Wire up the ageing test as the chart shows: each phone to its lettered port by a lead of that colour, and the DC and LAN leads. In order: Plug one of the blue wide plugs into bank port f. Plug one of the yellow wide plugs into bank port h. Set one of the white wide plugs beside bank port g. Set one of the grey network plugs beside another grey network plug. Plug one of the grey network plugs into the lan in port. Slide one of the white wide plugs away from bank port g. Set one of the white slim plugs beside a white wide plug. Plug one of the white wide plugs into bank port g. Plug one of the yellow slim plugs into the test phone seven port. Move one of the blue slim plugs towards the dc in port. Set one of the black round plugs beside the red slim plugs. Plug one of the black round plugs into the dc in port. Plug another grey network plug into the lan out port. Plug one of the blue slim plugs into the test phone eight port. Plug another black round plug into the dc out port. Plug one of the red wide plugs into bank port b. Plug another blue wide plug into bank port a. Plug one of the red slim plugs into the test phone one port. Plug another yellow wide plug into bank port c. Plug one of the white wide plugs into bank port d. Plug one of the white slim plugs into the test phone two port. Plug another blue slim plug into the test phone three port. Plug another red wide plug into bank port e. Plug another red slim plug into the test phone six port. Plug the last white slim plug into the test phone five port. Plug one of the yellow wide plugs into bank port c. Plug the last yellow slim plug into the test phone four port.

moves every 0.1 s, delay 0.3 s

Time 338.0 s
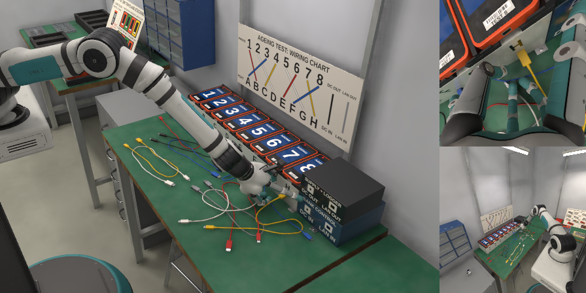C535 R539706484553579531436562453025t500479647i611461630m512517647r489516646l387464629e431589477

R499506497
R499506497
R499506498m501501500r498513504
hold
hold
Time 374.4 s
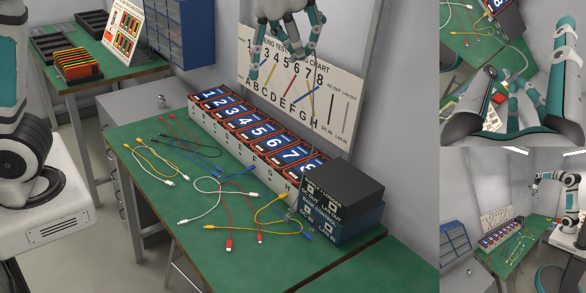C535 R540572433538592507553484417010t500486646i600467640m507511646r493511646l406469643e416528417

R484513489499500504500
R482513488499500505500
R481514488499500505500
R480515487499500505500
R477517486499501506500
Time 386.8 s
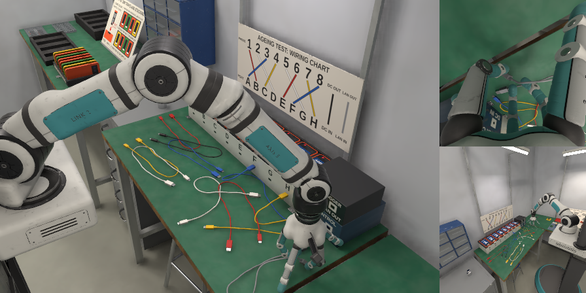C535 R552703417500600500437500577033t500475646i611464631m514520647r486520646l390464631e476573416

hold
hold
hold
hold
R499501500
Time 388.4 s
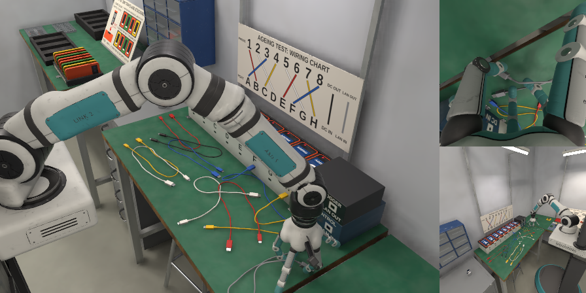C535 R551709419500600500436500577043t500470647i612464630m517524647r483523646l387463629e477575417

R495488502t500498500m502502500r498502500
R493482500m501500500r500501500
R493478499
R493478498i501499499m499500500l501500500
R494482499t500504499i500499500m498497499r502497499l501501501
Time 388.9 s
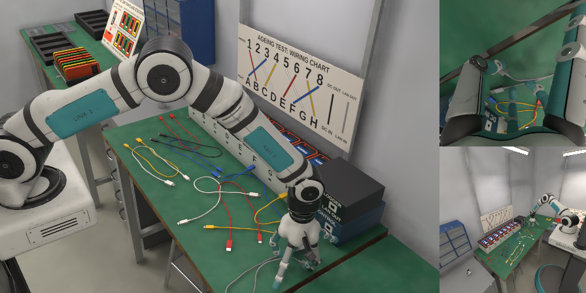C535 R550706421500600500436500577051t500466647i612464630m520527647r480527646l387463629e476573418

R495488499t500501500i501500499m499500500r500499500
Ri501500499l498499498
Rl496499496
hold
Rl497499497
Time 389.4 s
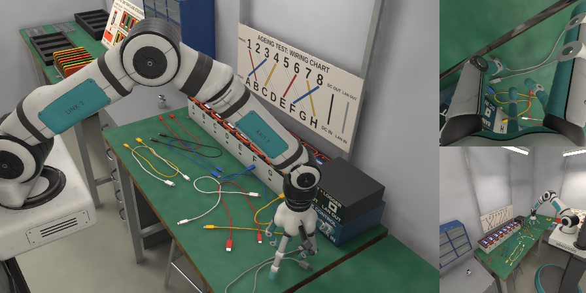C535 R547697421500600500436500577048t500468646i612463630m519526646r481526646l390464632e471565418

hold
hold
hold
hold
hold
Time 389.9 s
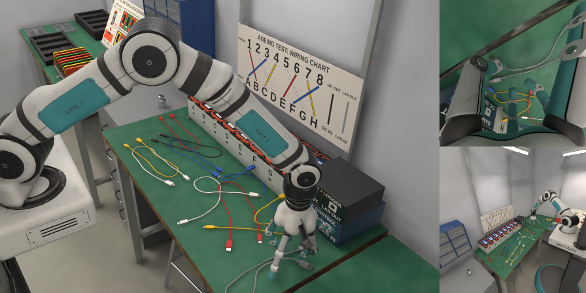C535 R547697421500600500436500577050t500467646i613463629m519527647r481526646l389464631e471565418

hold
hold
hold
hold
hold
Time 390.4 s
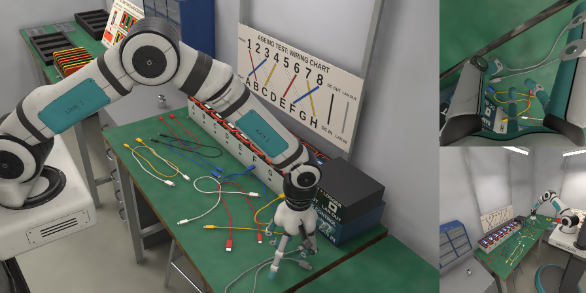C535 R547697421500600500436500577050t500467646i613463629m519527647r481526646l388464630e471565418

hold
R499498499501505499500
R498497499502512498500l499499499
R497497499503520497500m500499500l498499498
R496497499504527496500t500501500r501500500l499500499
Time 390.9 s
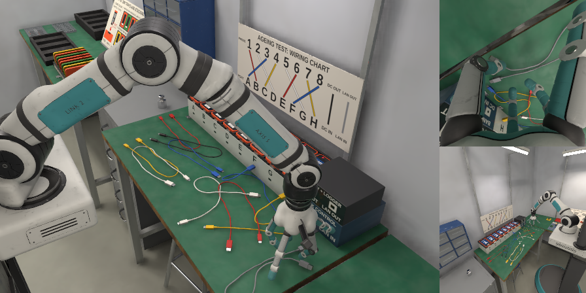C535 R547697421500600500436500577050t500467646i613463629m519527647r481526646l388464630e471565418

R495497499505532495500t500503499i499500501m499498499r502498499
R494497499506533495500t500501500i499500500m499499500r501499500
R494498500507533496500t500502500i499500501m499498500r501499500
R495498501507533497500t500505499i497501503m497496499r502497499l504501503
R496499502508533498500t500501500i501500499m499500500r500499500l500499500
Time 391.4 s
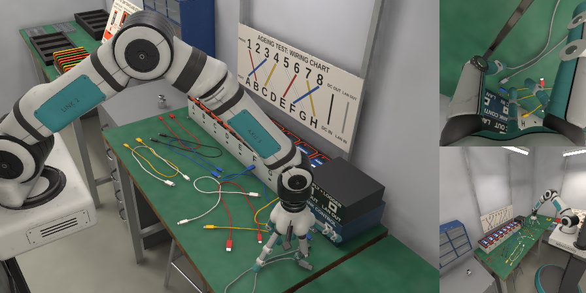C535 R546696421507600505472497596048t500468646i613463629m519526646r481526646l388464630e469561416

R495499503509533499500t500498501m501501501r499500501l499499499
R495500503509533499500t500497501r499501501
R496500504510533499500t500499500m501500500
R496500505511533500500i502499498
R496500505511533501500i503499497m499500500
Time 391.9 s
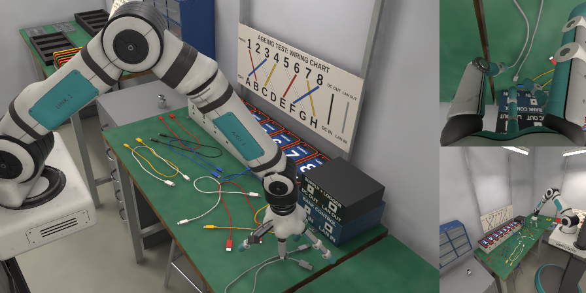C535 R543696422517598511533484593044t500470646i610464632m517524646r482524646l388463630e465557415

R497500505511532501500t500501500i504499496r501499500
R498501506511531502500m499500500
R499501506512531502500t500502499i503499497m499498499r502498499
R499501507513531502500t500501500i503499497m500499500r501499500
R500500507513531503500t500502499m499498499r501498499
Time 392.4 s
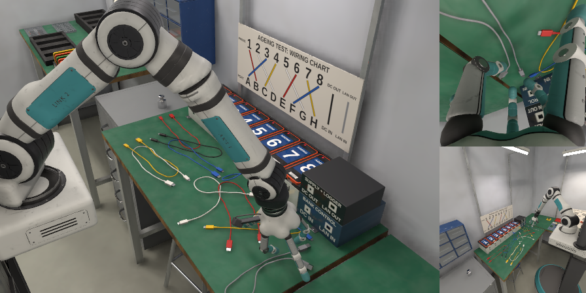C535 R542696424526595516580469552045t500470646i609464632m518525647r482525647l388463630e464556415

R501500507513531504500t500504499i501500499m497496499r503496499l502501502
R501500507513531504500t500499500i503499497m500501500r500500501l499500499
R501500507514530504500t500502500i503499497m499498500r501498500l500501500
R502500506514530504500t500498502i504498496m501501501r499501501l498500498
R503501506515530504500t500501500m500499500r501499499l498500498
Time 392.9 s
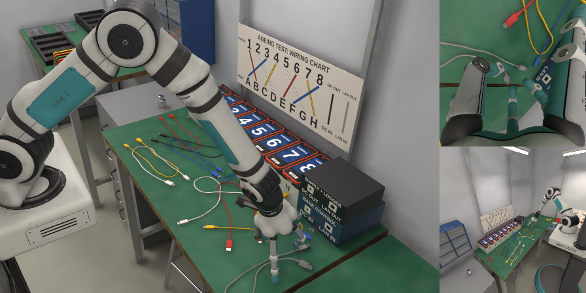C535 R543697428532592521595470490039t500473645i609465633m516522646r484522646l388463630e464556415

R504500506515530504500t500499500i503499497m500501500r500501500l496499496
R504500505515530504500i503499497l497499497
R505500505515529505500t500500501i504499496m500500501l496498496
R505501504515529505500i503499497r500500501l497499497
R506501503515529505500t500501500m499499500r501499500l498499498
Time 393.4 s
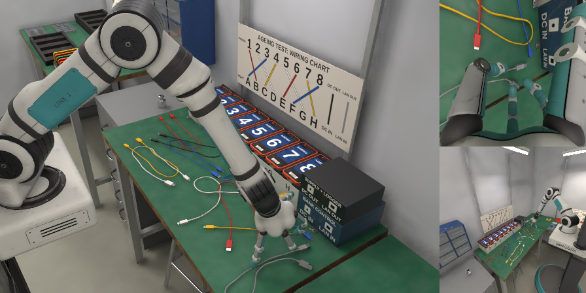C535 R545697432538589525574487434038t500473646i610464632m516522646r485521646l390465632e465557416

R505501503515530505500t500506498i500500499m497495498r503495498l501500501
R506501503515530505500t500501500i503499497m500499500r500499500l498499498
R506502502516529505500i503499497l498499498
R506502500516529504500t500498501m501501501
R506502499516529504500t500500501m499500500r500501500
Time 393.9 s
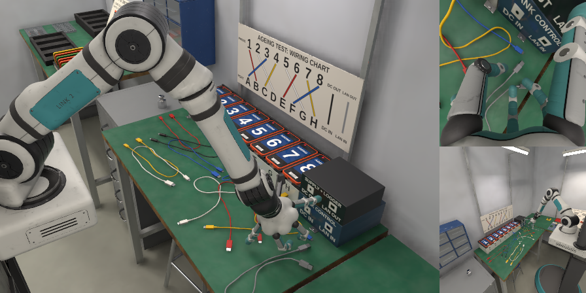C535 R548698434544585527526516405036t500474646i610464632m515521646r485521646l389464631e466558416

R505503500517529505500i504499496m499500500
R505503499517529505500t500501500i503499497m499499500r501500500
R505504498518528504500i504499496
R505504498518528504500r500499500
R504505497518527504500
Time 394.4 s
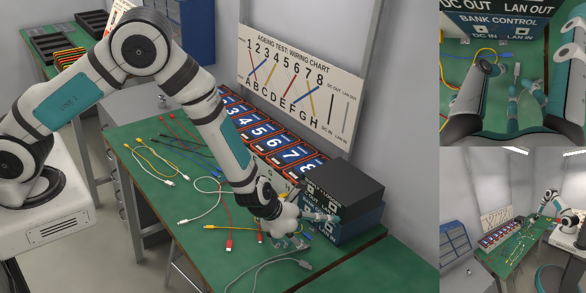C535 R552700435551582526472545415035t500474647i610464632m515521647r485521646l387463629e468561417

R503505497517525503500r500499500
R502504497513519502500
R501502498508513501500
R500500499504506501500
hold
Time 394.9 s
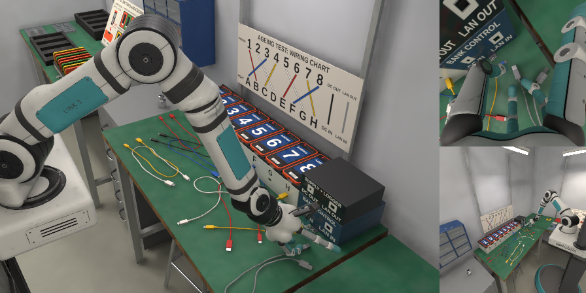C535 R555703434558578525434563459034t500475647i611464631m514520647r485520646l387463629e470564417

R499499500
hold
hold
hold
R500506500500496500500
R501512501500493500500
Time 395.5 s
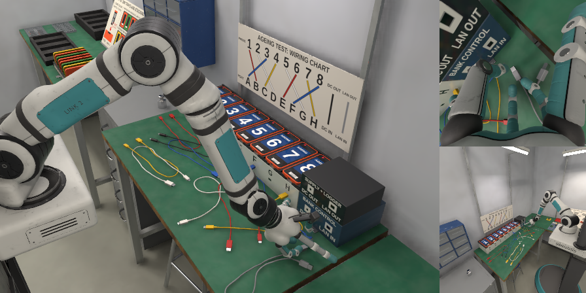C535 R555704433560577524429564472033t500475647i611464631m514520647r485520646l387463629e471565417

R501513500500494500500
R500510500t500502500i502499498m499498500r501499500
R499507500t500503499m499498499
R499504500t500506497i499500500m497496498r503496498l503501502
Rt500508497i496501504m496495498r504496498l506502506
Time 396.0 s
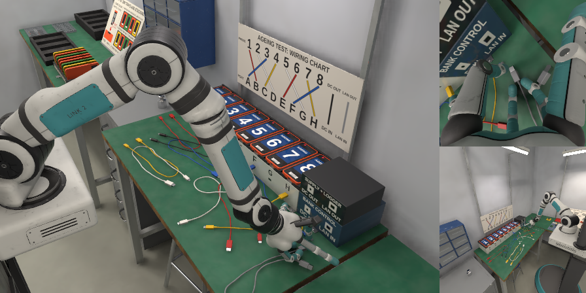C535 R556708434558577528431564467033t500475647i611464631m514519647r485520646l387463629e473569416

R499501500t500504498i494502505m498498499r502498499l506502505
R499501500t500503499i494502504m498498499r502498499l506502505
R499501499t500500501i495502504m499500500r500499500l506502505
R498501499t500502500i494502504m498499500r501499500l506502505
R498501499t500500501i494502504m500500501r500501500l506502504
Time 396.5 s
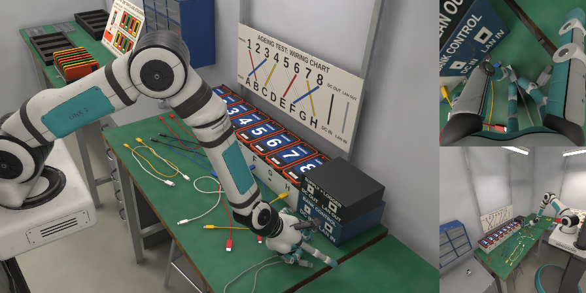C535 R555710434557577528431564467019t500483644i605466636m511514645r489515644l393465634e475571416

R498502499t500502499i496501503m499499500r502499500l505502503
R497502499t500501500i496501502m500501501r501501501l503501502
R497502499t500502499i498501501m499500500r502500501l505502503
R497503499t500501500i500501500m499502501r500502501l505502503
Rt500502499i498501501m498501500r501501500l503501502
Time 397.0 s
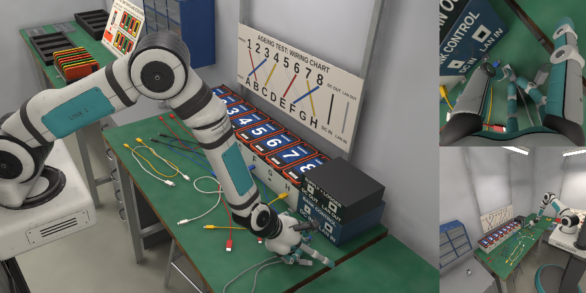C535 R555711433558577528431564467014t500484644i598468641m509511644r490511643l401468640e475571415

R497503499t500502499m498501500l503501501
Rt500500501m499503501r501503501
Rt500501500i497500501m499502501r502503501
Ri497501501m498502501r502503502l503501501
Rt500502499i497501501r502502501
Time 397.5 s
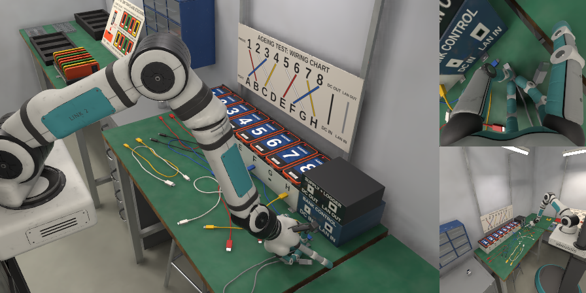C535 R554712433558577528431564467009t500487643i594470643m509508643r490508642l407470643e475571415

Ri497501501
Rt500502500m498502501r502502501
Rt500501500l501500501
Rt500501500
Rm497501500r503502500
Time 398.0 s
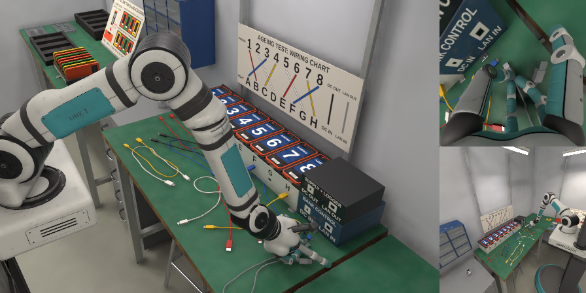C535 R554712433558577528431564467007t500488643i590471645m509507643r491507643l410471644e475571415

Rt500501499
hold
Rt500501500
hold
hold
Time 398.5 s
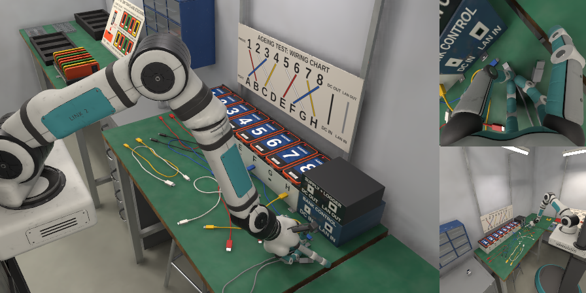C535 R554712433558577528431564467005t500490643i589471645m508506643r491507643l411471645e475572415

Rr503502501
Rr503501501
hold
Rt500501500m497501500
hold
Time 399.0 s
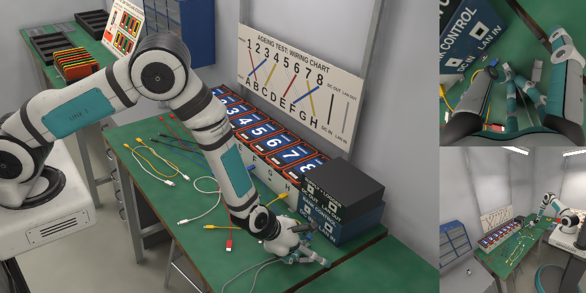C535 R554712433558577528431564467004t500490643i589471645m508506643r491507643l411471645e475572415

hold
Rt500499501i502499499m498503501r502503501l498499499
R499498500i505498498l495499497
R499495500i506498497m498502501l494498497
R499492499t500501500i505498497m497501500r502501500
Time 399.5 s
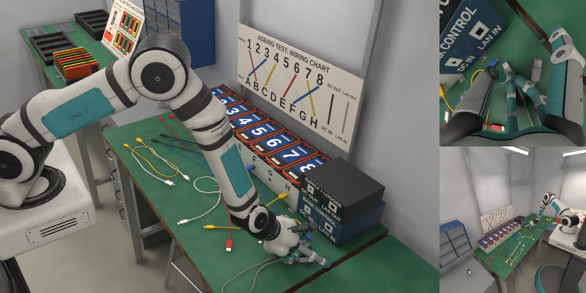C535 R554712433558577528431564467003t500491643i589471645m508506643r492506643l411471645e475572415

R499489499t500502499i501500499m496499499r503499499l499499499
R499488500i498501501m496498498l502501501
R499489500t500502499i496501502r504498498l504501502
R500492500i496501502l504501502
Ri497501502l503501502
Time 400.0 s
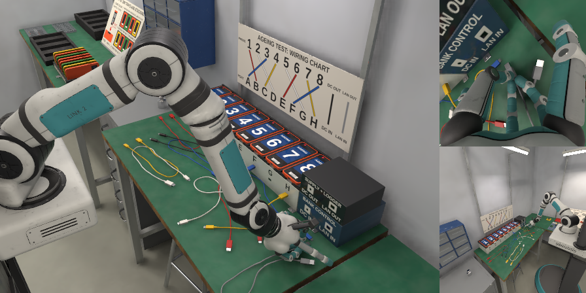C535 R554709433558577528431564467005t500492643i594469642m508508645r492508645l406469642e474569415

Rl502501501
Ri498501501
Rl501501500
hold
hold
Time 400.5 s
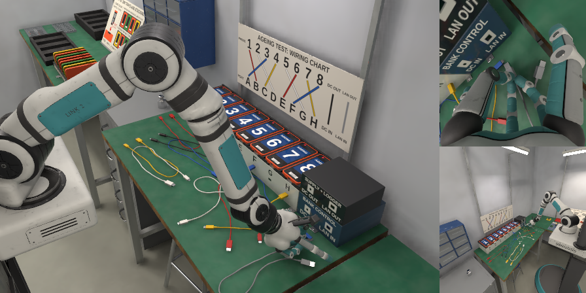C535 R554706433558577528431564467003t500493643i590470645m508507645r492508644l410471645e472567415

hold
hold
hold
hold
hold
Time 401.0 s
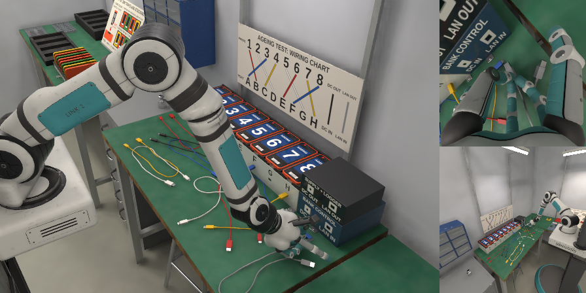C535 R554706433558577528431564467003t500493643i589471645m508507645r492508644l411471645e472567415

hold
hold
hold
hold
R501495499500498499500
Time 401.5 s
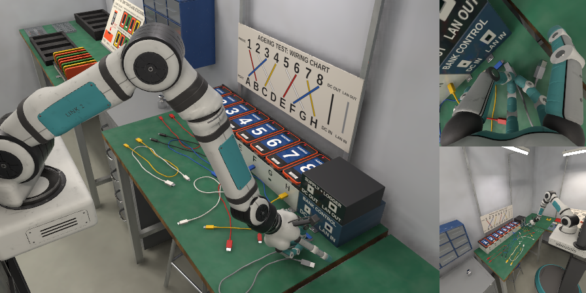C535 R554706433558577528431564467003t500493643i589471645m508507645r492508644l411471645e472567415

R504492499501496498500
R507488499501494498500
R509487499501493498500
R509490500501495499500
R507495502501497499500
